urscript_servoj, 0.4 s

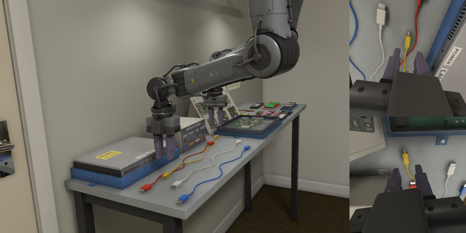R joints 15 36 -34 77 -67 -48 172, 391 -299 72, -1 1 -100, -99 -17 1, 29. L joints -10 -2 -15 91 31 -80 76, 348 169 73, 0 0 -100, 100 4 0, 29. Torso joints 711. Base. Camera -188 931 374, 53 -82 -19, -84 -53 -6
servoj([0.2593, 0.6213, -0.5983, 1.3523, -1.1626, -0.8332, 3.0030]) # right
rq_move(176) # right
servoj([-0.1821, -0.0436, -0.2674, 1.5928, 0.5464, -1.4021, 1.3306]) # left
rq_move(176) # left
set_torso([0.711])
set_base([0.000, 0.000, 0.0000])

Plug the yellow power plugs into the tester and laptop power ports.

servoj([0.2324, 0.5824, -0.5431, 1.3191, -1.1216, -0.8756, 2.9716]) # right
servoj([-0.1786, -0.0664, -0.2456, 1.5607, 0.5587, -1.3729, 1.3539]) # left
